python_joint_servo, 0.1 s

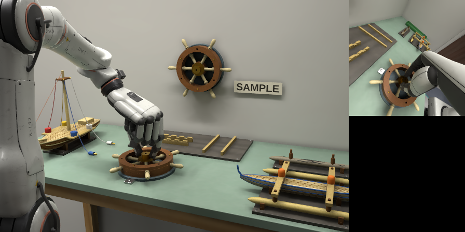R joints -15 4 108 -65 97 87, 528 -11 56, 2 0 -100, 0 -100 0, 10, tips 22 45 176, 22 88 179, 9 64 89, -14 60 80, -31 60 72. Torso joints 253. Base. Camera -350 -477 436, 89 38 -27, 38 -92 -3
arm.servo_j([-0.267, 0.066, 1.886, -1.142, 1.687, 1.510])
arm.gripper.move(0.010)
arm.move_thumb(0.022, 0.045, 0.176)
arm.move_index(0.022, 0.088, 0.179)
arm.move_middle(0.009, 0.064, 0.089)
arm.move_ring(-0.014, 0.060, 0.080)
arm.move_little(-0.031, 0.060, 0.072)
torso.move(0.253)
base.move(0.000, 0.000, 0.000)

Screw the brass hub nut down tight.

arm.servo_j([-0.232, 0.222, 1.696, -1.165, 2.011, 1.628])
arm.gripper.move(0.000)
arm.move_thumb(0.023, 0.056, 0.173)
arm.move_index(0.024, 0.075, 0.175)
arm.move_ring(-0.015, 0.060, 0.080)
